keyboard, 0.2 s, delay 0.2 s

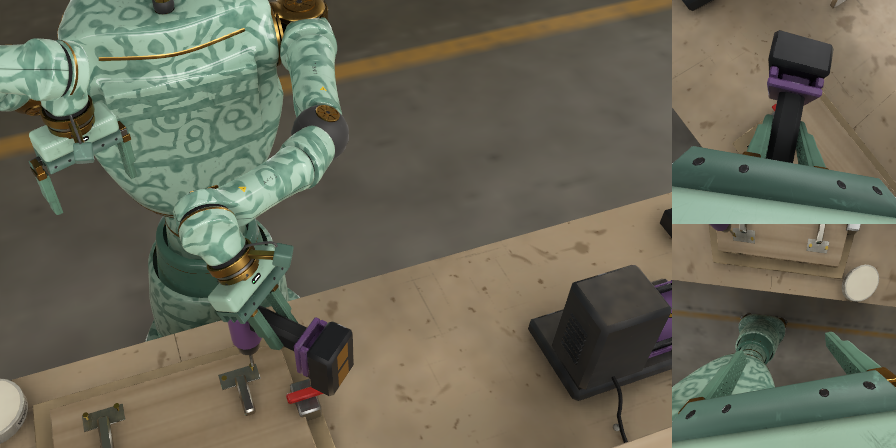R -375 790 823, 0 100 0, -78 0 -63, 110. L -95 924 654, 44 87 -24, -51 1 -86, 31. Camera 1966, -1 73 68, 100 2 0

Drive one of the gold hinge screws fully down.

L> f1 x31
